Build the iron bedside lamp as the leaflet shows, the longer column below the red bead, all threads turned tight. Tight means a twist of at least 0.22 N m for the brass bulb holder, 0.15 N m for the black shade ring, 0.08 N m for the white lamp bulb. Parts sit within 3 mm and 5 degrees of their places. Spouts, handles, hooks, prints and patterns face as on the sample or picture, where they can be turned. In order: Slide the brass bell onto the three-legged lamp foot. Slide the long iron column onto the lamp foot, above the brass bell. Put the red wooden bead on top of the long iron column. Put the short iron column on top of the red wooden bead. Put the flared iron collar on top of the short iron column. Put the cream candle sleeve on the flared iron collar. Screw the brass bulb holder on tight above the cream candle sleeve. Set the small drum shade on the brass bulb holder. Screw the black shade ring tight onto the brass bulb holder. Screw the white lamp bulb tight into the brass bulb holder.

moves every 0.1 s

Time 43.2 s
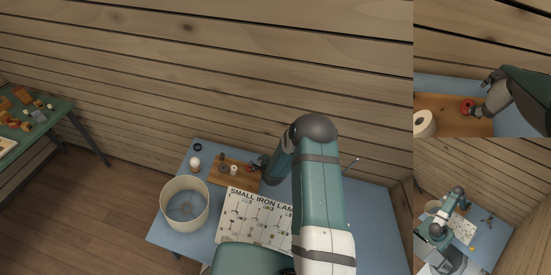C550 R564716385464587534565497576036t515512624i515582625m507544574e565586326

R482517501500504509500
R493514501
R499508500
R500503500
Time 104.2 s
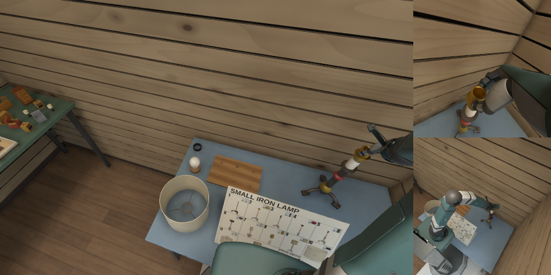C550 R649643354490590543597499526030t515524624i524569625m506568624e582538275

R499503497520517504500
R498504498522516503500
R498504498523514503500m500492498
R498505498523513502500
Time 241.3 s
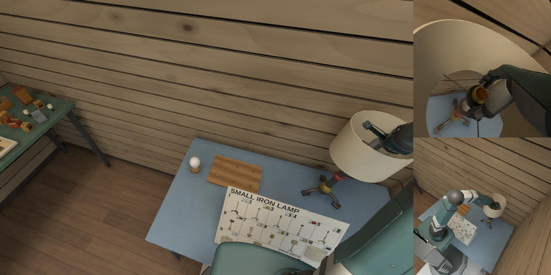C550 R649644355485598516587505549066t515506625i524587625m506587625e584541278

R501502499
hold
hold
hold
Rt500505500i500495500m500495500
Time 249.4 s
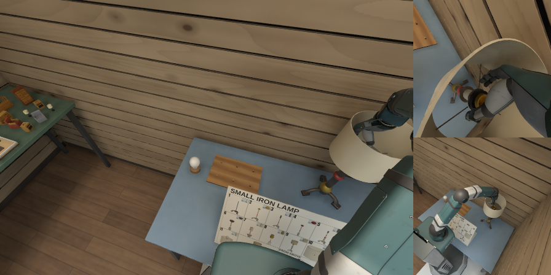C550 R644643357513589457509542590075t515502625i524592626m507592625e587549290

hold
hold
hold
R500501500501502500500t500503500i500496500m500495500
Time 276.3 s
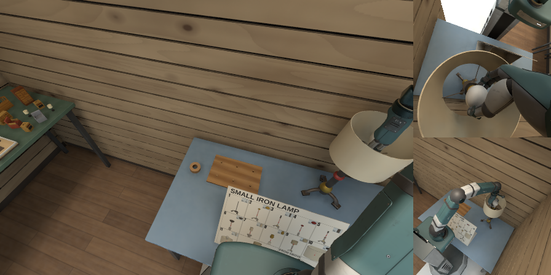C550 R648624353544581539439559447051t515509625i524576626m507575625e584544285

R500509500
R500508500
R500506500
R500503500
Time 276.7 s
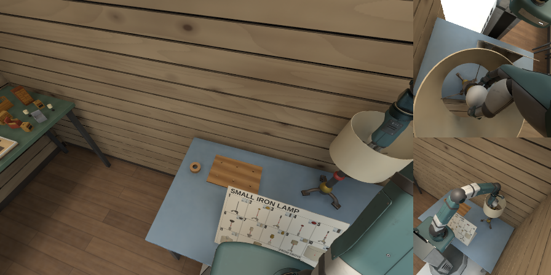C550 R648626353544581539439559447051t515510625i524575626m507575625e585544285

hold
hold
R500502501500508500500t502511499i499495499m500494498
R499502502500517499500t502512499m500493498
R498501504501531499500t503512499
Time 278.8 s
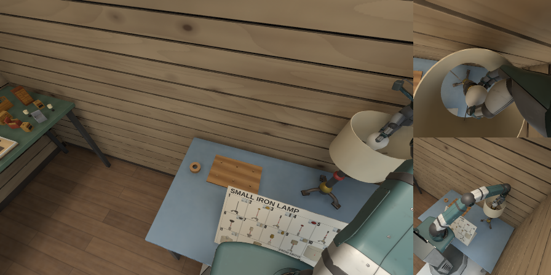C550 R651627356448580469569560541050t516510624i524575625m507575625e598558293

R502501492500556500500
R501502491500556500500
R499501492500555500500
R497501492500555500500
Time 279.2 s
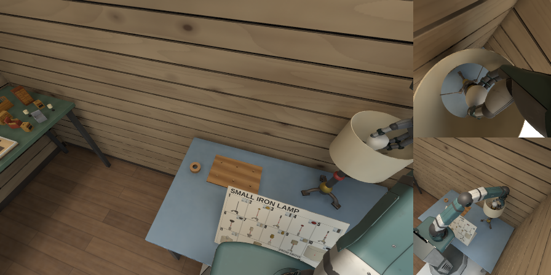C550 R651627354443580518577560477050t516510624i524575625m507575625e595551287

R496502493500555500500
R494502494499555500500
R493501495499556501500
R493501497499556500500
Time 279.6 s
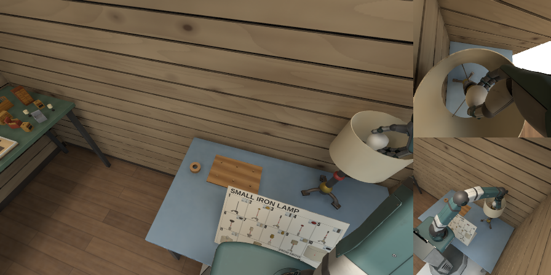C550 R650627353474580554535560428050t516510624i524575625m507575625e589545283

R492501498500555500500
R492502500500553500500
R493501501499549500500
R495501501499537500500
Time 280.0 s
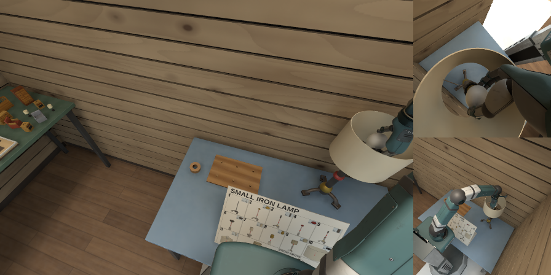C550 R648627353520580557474560425050t515510624i524575625m507575625e585543283

R497502501500523500500
R499501500500511500500
hold
hold
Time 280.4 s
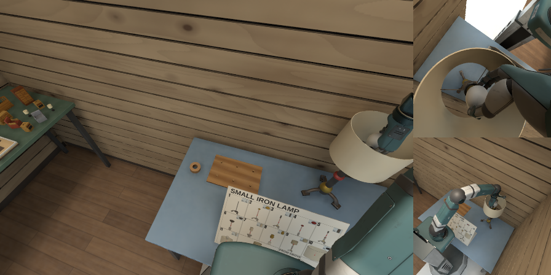C550 R648627353531580551458560432050t515510624i524575625m507575625e585543283

Rt501509500i499497500m500495499
Rt500503500i500499500m500498500
R500501500500501500500t500499500i500501500m500501500
Rt500497500i500503500m500503500
Rt500495500i500505500m500505500
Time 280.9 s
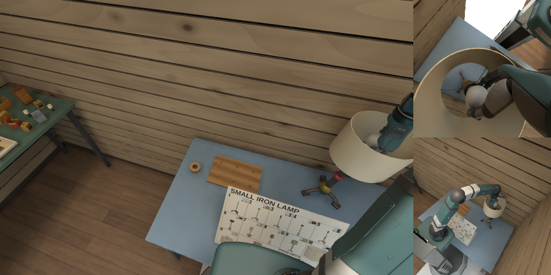C550 R648627353532580551457560432054t515508624i524576626m507576625e585543283

Rt500494500i500510500m500511500
Rt500499500m500509500
Rt500503500m500505500
R501501500500498500500
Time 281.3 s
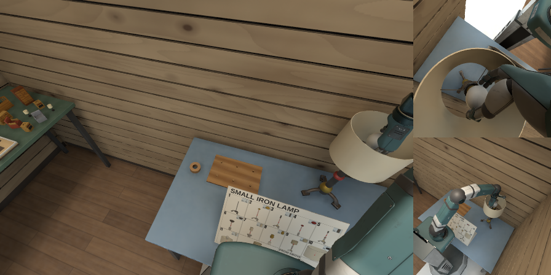C550 R648627353532580551457560432066t515505625i524586626m507586625e585543283

R501501499500492500500
R502502499500484500500
R504501498501470500500
R506501499501457500500
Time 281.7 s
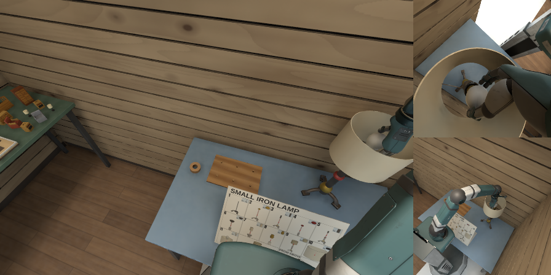C550 R648627353518580557476560424065t515507625i524586626m507586625e585543282

R506501500500449500500
R507501501500445500500
R507501503500444500500
R506502503500445500500
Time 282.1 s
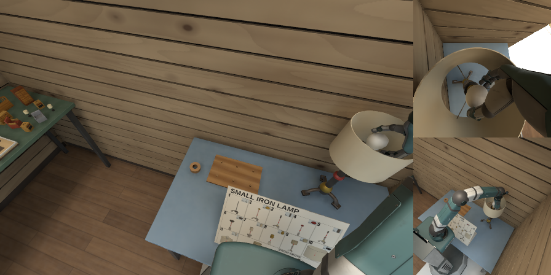C550 R649627353477580555530560426064t515507625i524586626m507586625e590546283

R505501505500445500500
R503501506501445500500
R502501506501445500500
R501501506500444500500
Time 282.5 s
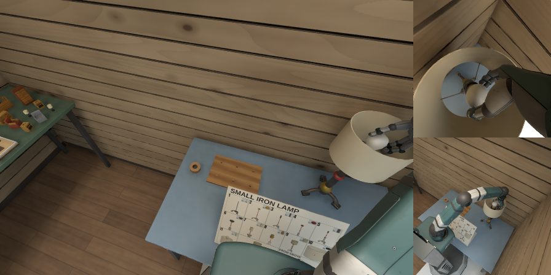C550 R650627354442580515577560480064t515507625i524586626m507586625e595551287

R500501507500444500500
R499501507500444500500
R497501507501445500500
R496501506500445500500
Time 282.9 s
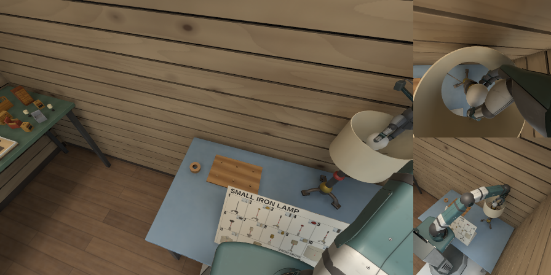C550 R650627355449580467567560543064t515507625i524586626m507586625e598558293

R495501504500444500500
R494501503500445500500
R493501502500445500500
R493501501500444500500
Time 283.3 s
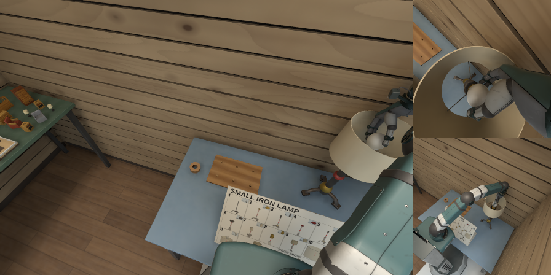C550 R649627356490580441513560579064t515507625i524586626m507586625e596559296

R493501499500444500500
R493501498500445500500
R494501497500445500500
R495501495500445500500
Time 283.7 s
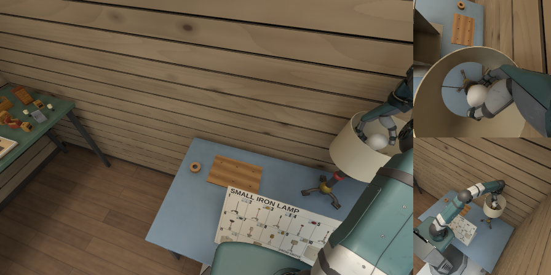C550 R648627355537580453451560563064t515507625i524586626m507586625e591555295

R496501494500445500500
R497501494500444500500
R499501493499444500500
R500501493499445500500
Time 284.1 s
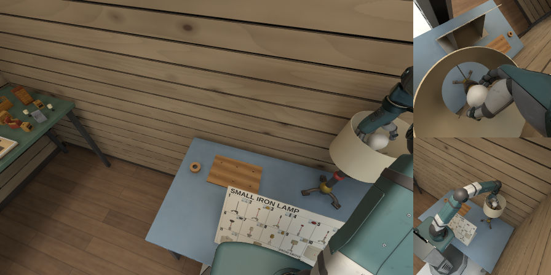C550 R648627354560580496421560506064t515507625i524586626m507586625e587548290

R501501494500447500500
R502501495500451500500
R502501496500463500500
R502501498500477500500
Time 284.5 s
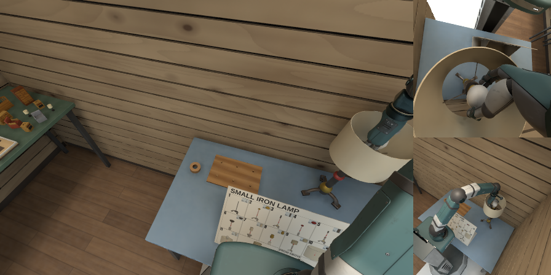C550 R648627354549580535435561454064t515507625i524586626m507586625e585544285

R501501499500489500500
hold
hold
Rt500505500i500496500m500495500
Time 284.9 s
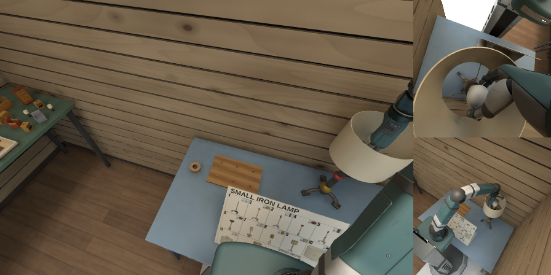C550 R648627354546580540440561448064t515507625i524586626m507586625e585544285

hold
Rt500505500i500495500m500495500
Rt500499500i500495500m500495500
Ri500495500m500495500
Ri500495500m500495500
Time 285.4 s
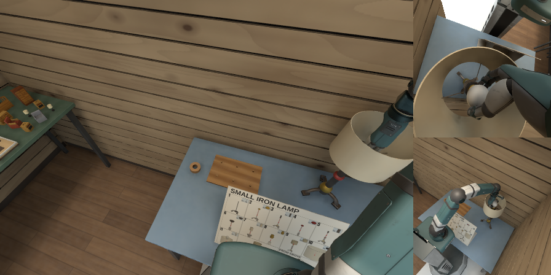C550 R648627354546580540440560448055t515509625i524578626m507578625e585544285

Ri500495500m500501500
Rt500501500i500499500m500499500
Rt500506500i500498500m500497500
Rt500510499i500496499m500495499
R500501500500501500500t500511499i499494499m500494498
R500501501500507500500
R499501502500516500500t501511499i499493499m500493498
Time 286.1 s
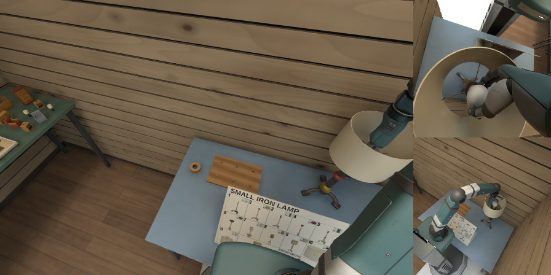C550 R648627354548580536436560452051t515511624i524577625m507578625e585544285

R498501503500531500500
R498501505500544500500
R499501506500551500500
R500501507500554500500
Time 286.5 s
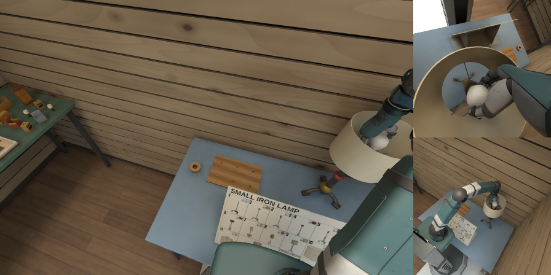C550 R648627354560580499420560501051t515511624i524577625m507578625e586547289

R501501507500555500500
R503501506500555500500
R504501505500556500500
R506501504500556500500
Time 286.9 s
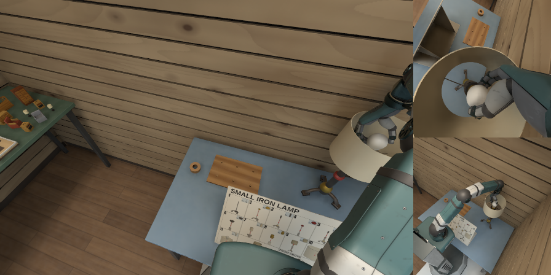C550 R648627355540580455447560559051t515511624i524577625m507578625e590554295

R507501503500556500500
R507501501500555499500
R507501500500555499500
R507501498500556500500
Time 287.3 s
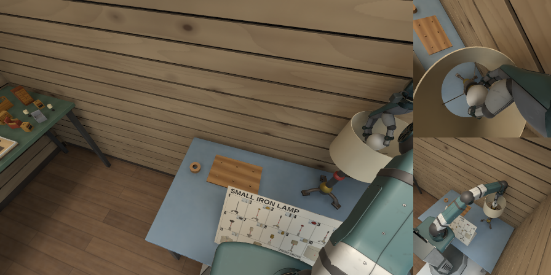C550 R649628356494580440508560579051t515511624i524577625m507578625e595559297

R507501496500556500500
R507501495500555500500
R505501494500555500500
R504501493500556500500
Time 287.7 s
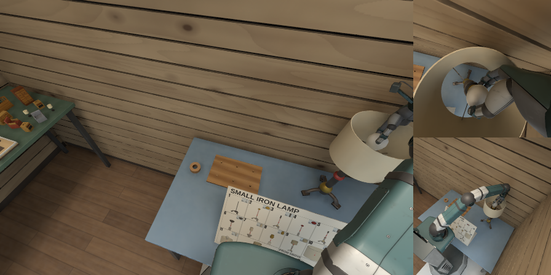C550 R650628355452580464564560548051t515511624i524577625m507577625e598559294

R503501492500556500500
R501501492500555500500
R500501491500555500500
R498501492500556500500
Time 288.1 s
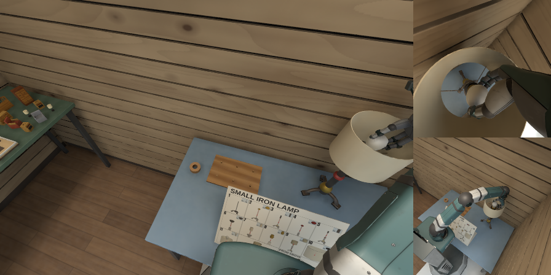C550 R650628354441580511578560485051t516511624i524577625m507577625e596553288

R497501492500555500500
R496501493500555500500
R494501495500555500500
R493501496500556500500
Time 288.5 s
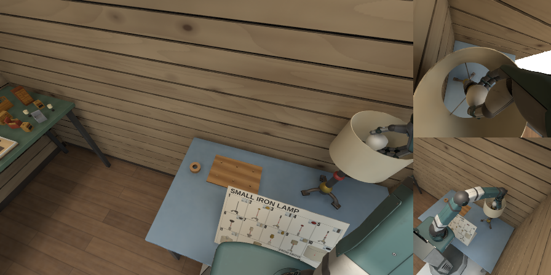C550 R649628353469580551542560432051t516511624i524576625m507577625e590547284

R493501497500556500500
R493501499500555501500
R493501500499553501500
R494501501500549500500
